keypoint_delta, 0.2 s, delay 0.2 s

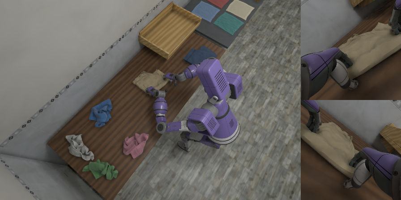R 199 1562 910, -9 99 6, -79 -11 61, 50, tips 15 14 125, 21 79 125, 4 79 125, -12 80 121. L 43 1562 773, -7 99 8, 64 11 -76, 50, tips 15 -14 124, 21 -79 126, 4 -79 125, -12 -80 122. Base. Camera 1583, 2 91 41, 100 -2 0

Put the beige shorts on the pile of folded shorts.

R500501500493500506508502494t500506500i500495500m500495500r500495500 L500502500493498508506500492t500494500i500505500m500505500r500505500 B500500500
